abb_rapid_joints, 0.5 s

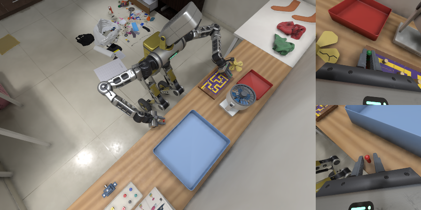R joints 97 110 -111 118 -53 44 -63, 358 -355 24, 52 60 -61, 75 -66 0, 29. L joints 51 72 -61 129 -155 71 75, 490 317 37, 79 17 -59, 21 -98 0, 12. Torso joints 244. Base. Camera 567 -647 1090, -28 30 -91, 72 69 1
T_ROB_R: MoveAbsJ [97.3,109.6,-110.9,118.3,-52.8,43.9,-62.9], vmax, fine, tool0;
T_ROB_R: g_MoveTo 28.5;
T_ROB_L: MoveAbsJ [50.7,72.2,-61.3,128.5,-155.4,70.8,74.9], vmax, fine, tool0;
T_ROB_L: g_MoveTo 12.0;
Set_torso [244.2];
Set_base [0.0,0.0,0.0];

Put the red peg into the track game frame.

T_ROB_R: MoveAbsJ [97.3,109.7,-110.5,118.4,-52.8,44.2,-62.6], vmax, fine, tool0;
T_ROB_R: g_MoveTo 0.0;
T_ROB_L: MoveAbsJ [50.8,72.5,-61.0,128.8,-154.6,70.8,74.9], vmax, fine, tool0;
T_ROB_L: g_MoveTo 28.0;
Set_base [-0.1,0.0,0.0];
